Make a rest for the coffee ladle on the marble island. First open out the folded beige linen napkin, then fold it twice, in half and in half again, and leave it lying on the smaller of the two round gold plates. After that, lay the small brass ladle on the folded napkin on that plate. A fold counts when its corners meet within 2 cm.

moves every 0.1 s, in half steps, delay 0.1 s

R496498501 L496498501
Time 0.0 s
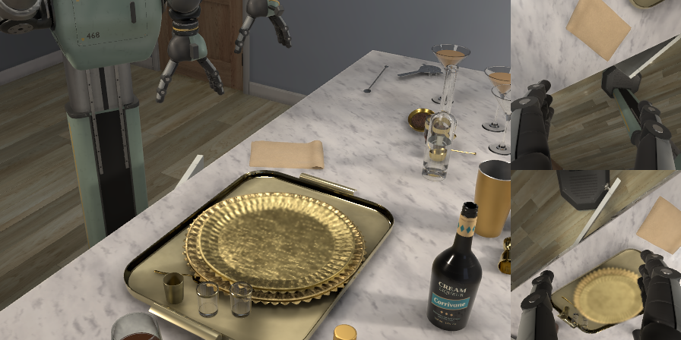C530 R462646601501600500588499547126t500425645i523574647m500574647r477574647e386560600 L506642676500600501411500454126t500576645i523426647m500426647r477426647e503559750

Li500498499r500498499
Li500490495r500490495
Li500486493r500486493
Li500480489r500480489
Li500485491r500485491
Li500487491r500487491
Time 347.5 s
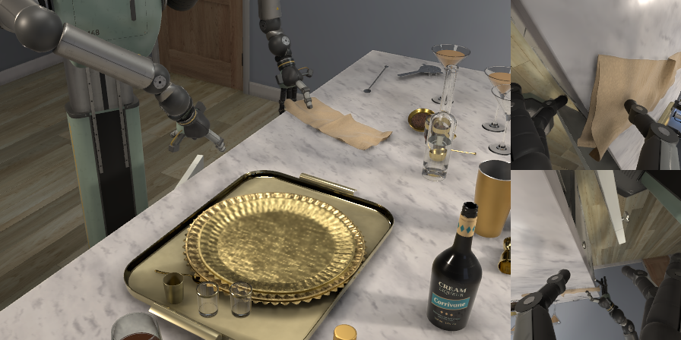C530 R468698635528578556416492553078t500451645i523603629m500547647r477602629e384601578 L540717732532578447541438433088t500554645i523397629m500449647r477397629e506586768

L497494500
hold
hold
hold
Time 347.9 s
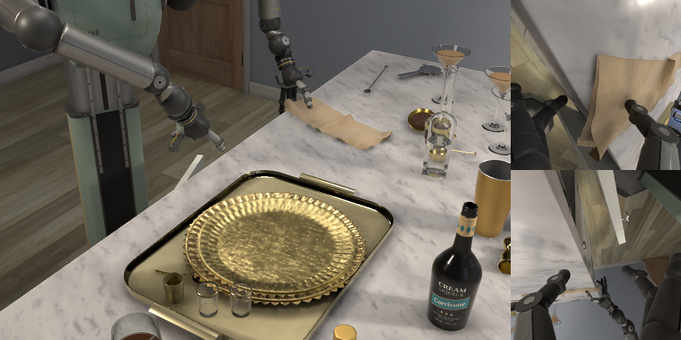C530 R468699635528578556416492553078t500451645i523603629m500547647r477602629e384601578 L540717732532579447541438433087t500554645i523397629m500449647r477397629e506586768

hold
L497498502
L495500504
L493500508
L490500510
L490500513
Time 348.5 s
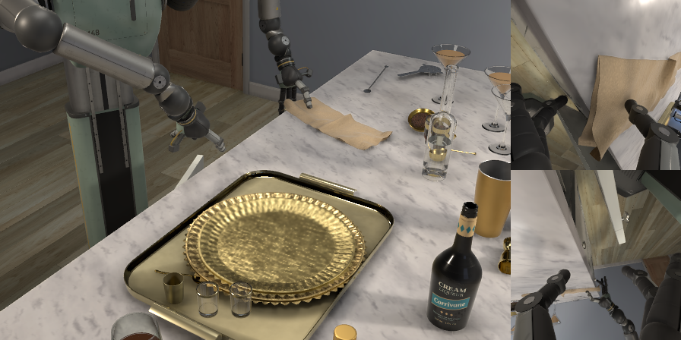C530 R468698634528578556416492553078t500451645i523603629m500547647r477602629e384601578 L540717733532579447541438433088t500554645i523397629m500449647r477397629e506586768

L488498514
L488498514t500498500
L490500510
L495500507
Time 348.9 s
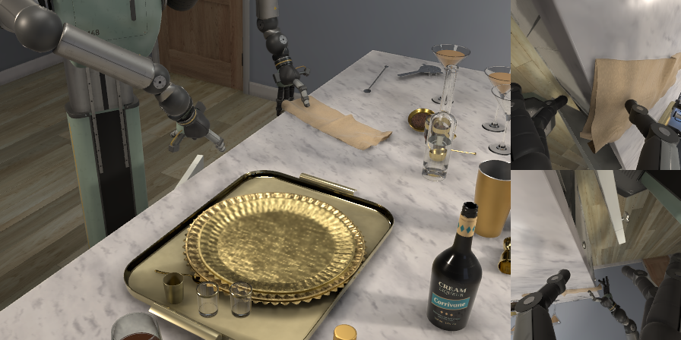C530 R468698635528578556416492553078t500451645i523603629m500547647r477602629e384601578 L538717735532579447541438433087t500554645i523397629m500449647r477397629e506586769

hold
Lt500498500
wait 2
Lt500497500
hold
L498498497t500496500m500503500
L499492493501502502500t500494500m500505500
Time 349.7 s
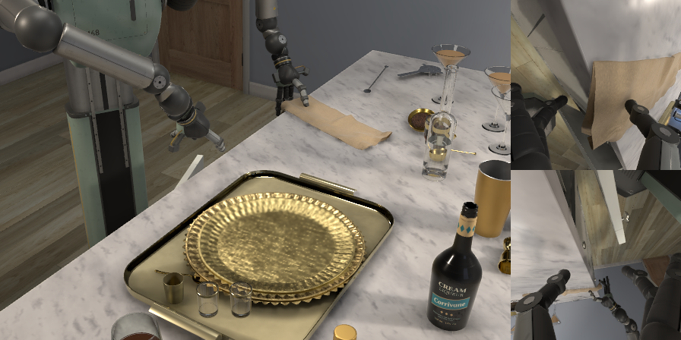C530 R468699635528578556416492553078t500451645i523603629m500547647r477602629e384601578 L538717736532579447541438433087t500554645i523397629m500449647r477397629e506586769

L500488487m500505500
L501486479m500505500
L501486476m500505500
L500488480t500498500m500505500
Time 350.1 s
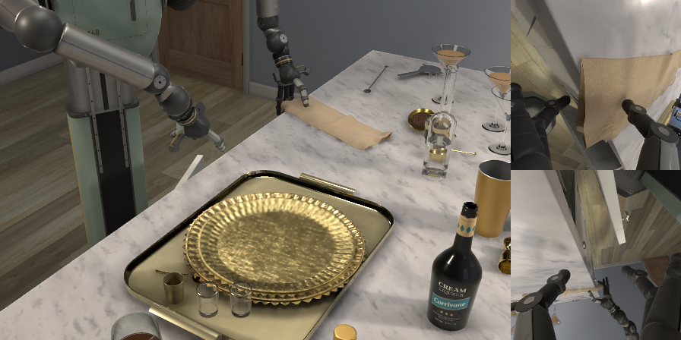C530 R468699635528578556416492553078t500451645i523603629m500547647r477602629e384601578 L538715732531579447541439432077t500549645i523397629m500455646r477397629e505583768

L499492488t500497500m500505500
L496494498t500496500m500505500
L495494504t500496500m500505500
L494494505t500496500m500505500
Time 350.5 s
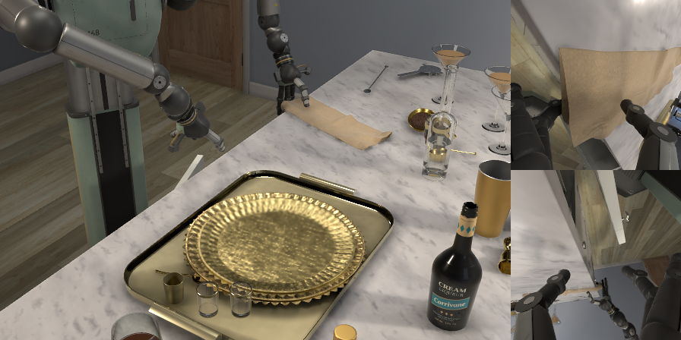C530 R468699634528578556416492553078t500451645i523603629m500547647r477602629e384601578 L538714730531579447541439432068t500546645i523397629m500460647r477397629e505582768

L494492505t500495500m500505500
L497492505t500495500m500505500
L497494505t500495500m500505500
L495494504t500495500m500505500
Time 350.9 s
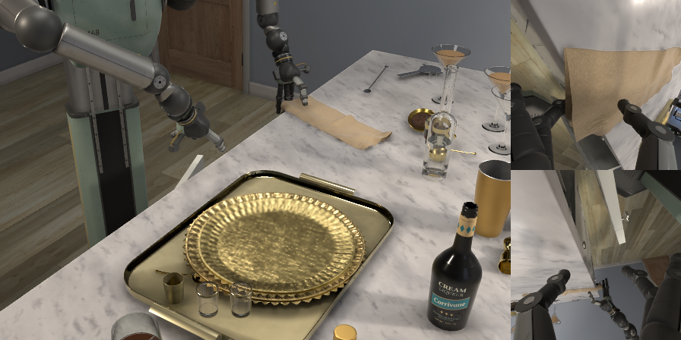C530 R468698635528578556416492553078t500451645i523603629m500547647r477602629e384601578 L538713731531579447541439432058t500541645i523397629m500466647r477397629e504581768

L494494505t500495500m500505500
L495494507t500495500m500505500
L495492507t500495500m500505500
L497492505t500495500m500505500
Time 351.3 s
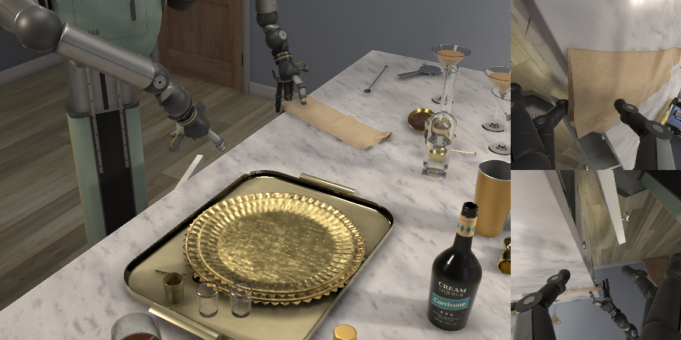C530 R468698635528578556416492553078t500451645i523603629m500547647r477602629e384601578 L537712732531579447541439432047t500536645i523397629m500472647r477397629e504580768

L495494504t500495500m500505500
L494494505t500495500m500505500
L494492505t500495500m500505500
L494492505t500495500m500505500
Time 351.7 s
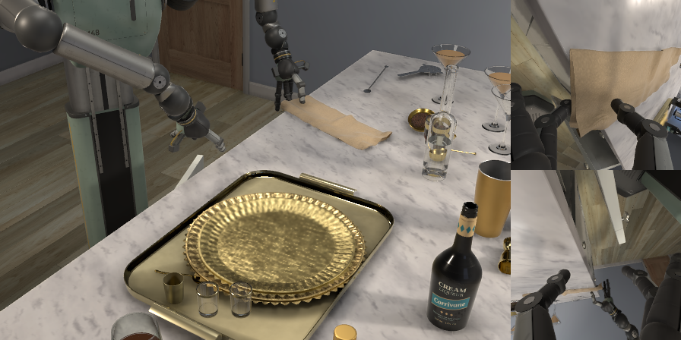C530 R468699635528578556416492553078t500451645i523603629m500547647r477602629e384601578 L536711733531579447541439432036t500531645i523397629m500478647r477397629e503579768

L494494505t500495500m500505500
L495494507t500495500m500505500
L495492507t500495500m500505500
L495492504t500495500m500505500
